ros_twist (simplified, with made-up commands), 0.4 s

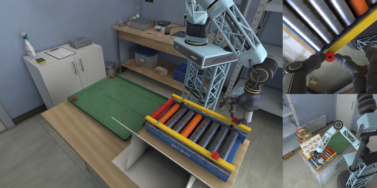R 214 577 137, -5 -7 -100, -29 -95 8, 21, tips 0 -23 175, 30 95 176, 0 21 178, -30 106 172. Base. Camera 860 930 715, -30 -74 -60, -93 38 0

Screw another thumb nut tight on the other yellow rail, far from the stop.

twist: {linear: {x: -0.002, y: -0.003, z: -0.007}, angular: {x: 0.00, y: 0.00, z: -0.89}}
gripper: {position: 0.006}
thumb: {thumb_x: 0.000, thumb_y: -0.027, thumb_z: 0.015}
index: {index_x: 0.000, index_y: -0.003, index_z: 0.003}
middle: {middle_x: 0.000, middle_y: 0.035, middle_z: 0.024}
ring: {ring_x: 0.000, ring_y: 0.000, ring_z: 0.000}
cmd_vel: {linear: {x: 0.000, y: 0.000}, angular: {z: 0.000}}
